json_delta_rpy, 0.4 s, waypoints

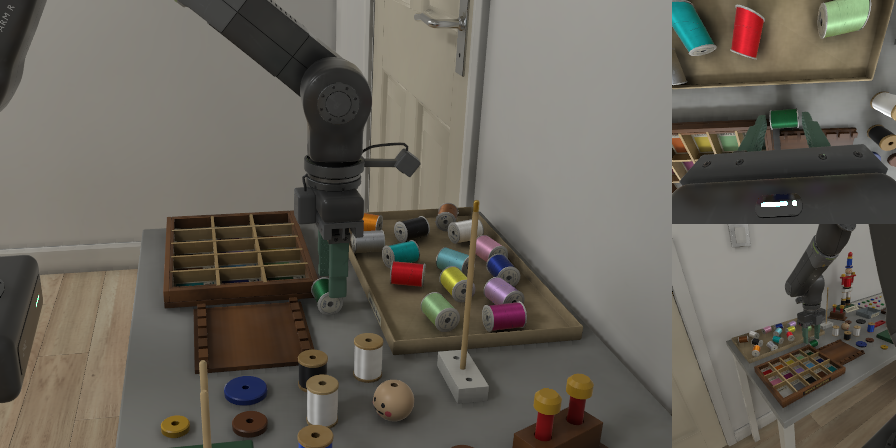R 547 -124 42, 0 0 -100, 0 -100 0, 51. Base. Camera 357 -985 471, 20 90 -38, 98 -22 1

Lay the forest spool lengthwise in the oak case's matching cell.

{"arm": {"position": {"x": -0.3, "y": -0.1, "z": -4.7}, "rotation": {"roll": 0.0, "pitch": -0.2, "yaw": -0.7}}, "base": {"forward": -0.5, "left": 0.1, "turn_left": 0.0}}
